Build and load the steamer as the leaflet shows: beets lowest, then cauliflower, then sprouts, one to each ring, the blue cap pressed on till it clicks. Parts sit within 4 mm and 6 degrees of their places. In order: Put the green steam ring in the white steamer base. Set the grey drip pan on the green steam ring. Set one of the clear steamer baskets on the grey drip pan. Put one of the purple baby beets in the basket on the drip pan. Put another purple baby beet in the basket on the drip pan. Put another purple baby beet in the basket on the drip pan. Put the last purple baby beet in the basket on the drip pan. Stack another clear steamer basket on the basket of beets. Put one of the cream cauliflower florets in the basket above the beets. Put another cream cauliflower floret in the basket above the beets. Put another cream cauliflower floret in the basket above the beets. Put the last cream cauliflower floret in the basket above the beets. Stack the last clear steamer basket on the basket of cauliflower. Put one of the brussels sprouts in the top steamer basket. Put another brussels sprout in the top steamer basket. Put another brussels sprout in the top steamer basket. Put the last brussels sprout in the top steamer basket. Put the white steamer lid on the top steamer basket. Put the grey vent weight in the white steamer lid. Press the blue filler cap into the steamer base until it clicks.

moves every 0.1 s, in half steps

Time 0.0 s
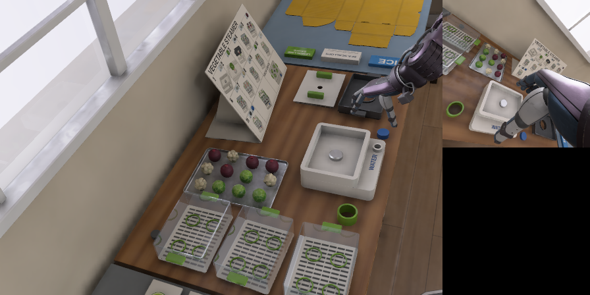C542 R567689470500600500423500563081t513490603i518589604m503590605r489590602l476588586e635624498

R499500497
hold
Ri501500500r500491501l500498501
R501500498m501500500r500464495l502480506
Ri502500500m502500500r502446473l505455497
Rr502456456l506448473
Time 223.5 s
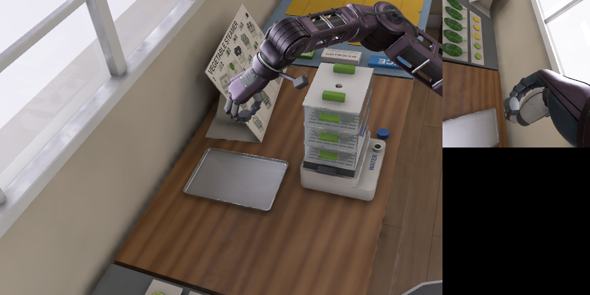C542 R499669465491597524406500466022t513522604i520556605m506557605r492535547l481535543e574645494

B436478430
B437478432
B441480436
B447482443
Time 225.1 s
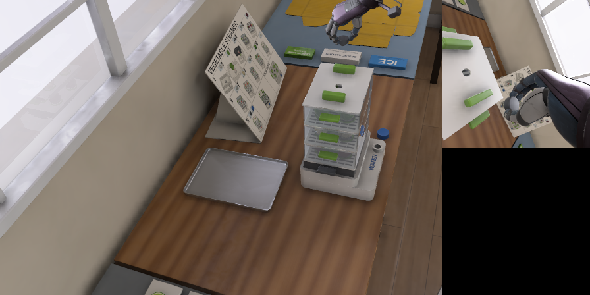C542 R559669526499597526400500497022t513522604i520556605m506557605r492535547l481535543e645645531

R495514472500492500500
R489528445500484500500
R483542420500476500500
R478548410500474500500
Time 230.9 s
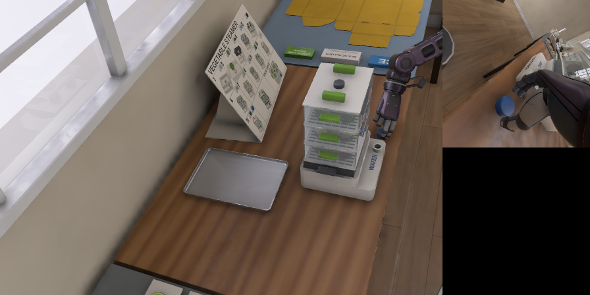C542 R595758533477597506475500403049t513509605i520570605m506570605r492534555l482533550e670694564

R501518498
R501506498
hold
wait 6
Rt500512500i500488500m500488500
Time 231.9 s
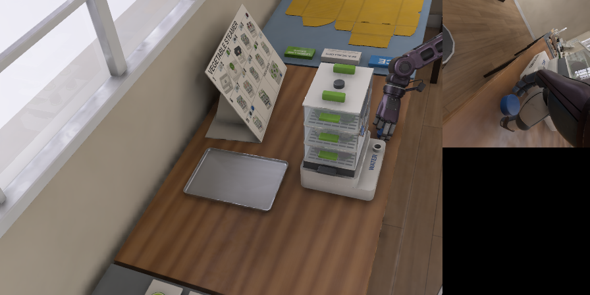C542 R595760533477597506475500403049t513509605i520570605m506570605r492534555l482533550e670695564

R500500500
Rt500512500i500488500m500488500
Rt500505500
Rt501512497i499495499m499495498r500500499l500500499
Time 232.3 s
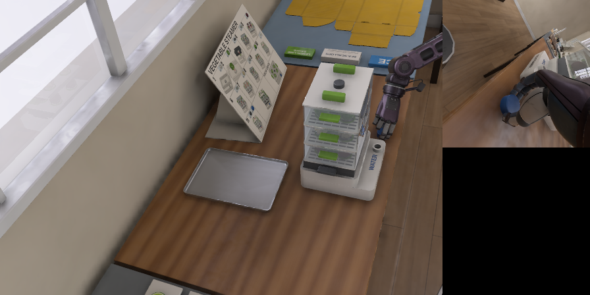C542 R595760534477597506474500403031t512516605i520559606m506560606r492534555l482533550e670695564

Rt502525492i498490497m499490495r500500497l500500498
Rt504534487i498486495m499486493
Rt503531488i498485495l501500498
Rt503532488i498482495m500483494r500500498l501501498
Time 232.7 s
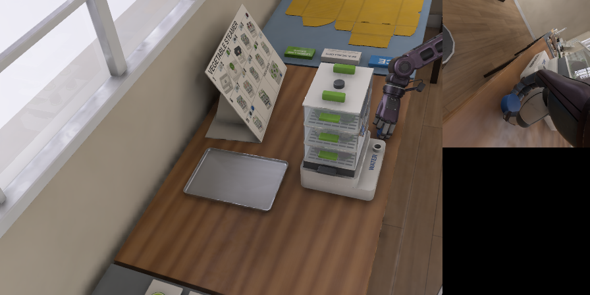C542 R595760534477597506474500403028t513519604i520560605m505560605r492534553l482533548e670696564

Rr500500498
Rr500500498l500500498
hold
Rr500500498l500500498
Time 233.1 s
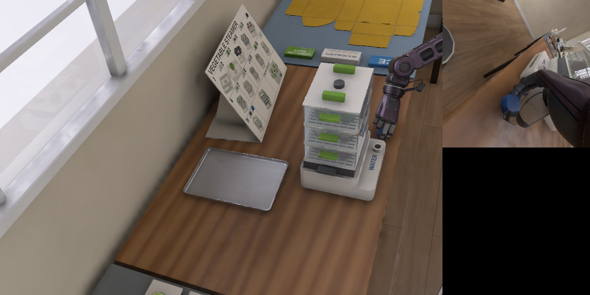C542 R595760534477597506474500403028t513518604i520559605m505559605r492534550l482533546e670696564

R501484492
R505462485
R513440471r500501498l500501498
R521426452
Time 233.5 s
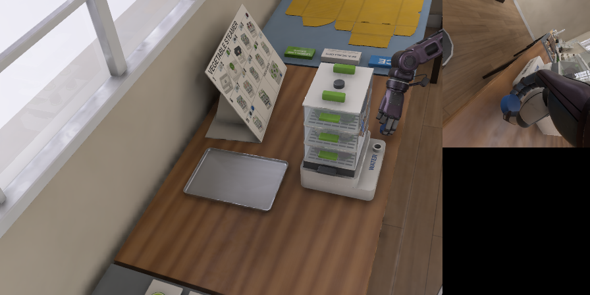C542 R597752530477597506474500403028t513518604i521559605m505559605r492534548l482534544e671693565

R516426433
R502434420e483468495
R475458422r499501499e455472487
R446486428e428482475
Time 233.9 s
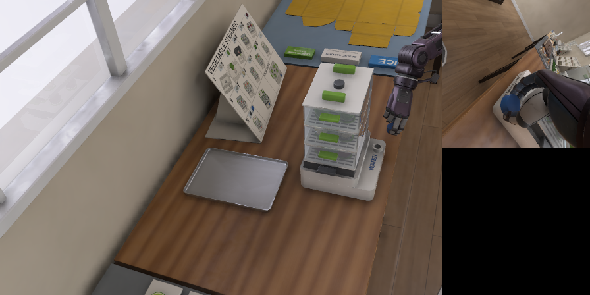C542 R595740514477597506474500403028t513518604i521559605m505559605r492535547l482535543e669686564

R433510442
R438518462
R458514477
hold
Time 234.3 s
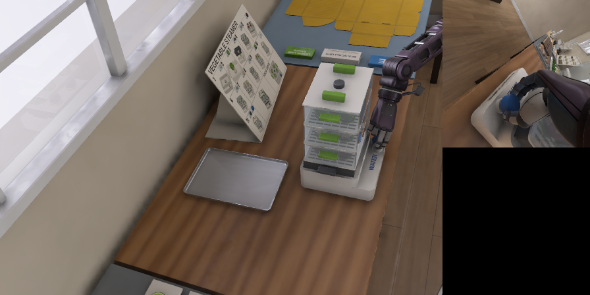C542 R584744508477597506475500403028t513518604i521559605m505559605r491536547l482535543e655687558

R497500497
hold
hold
R502502496
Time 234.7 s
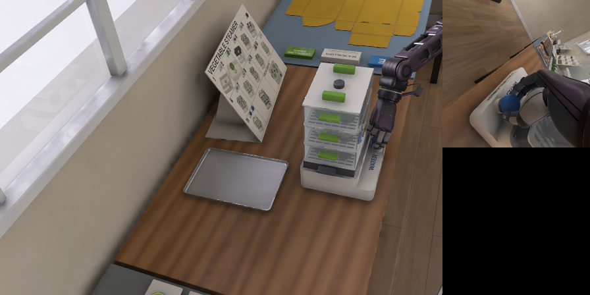C542 R584744507477597506475500403028t513518604i521559605m505559605r491536547l482535543e654687558

R503506497
R503508499
R503508499
R501508498
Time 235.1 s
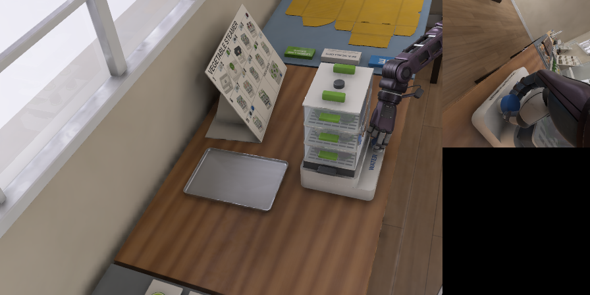C542 R584746507477597506475500403028t513518604i521559605m505559605r491536547l482535543e654688558

R501510498
R501510498
R501508498
hold
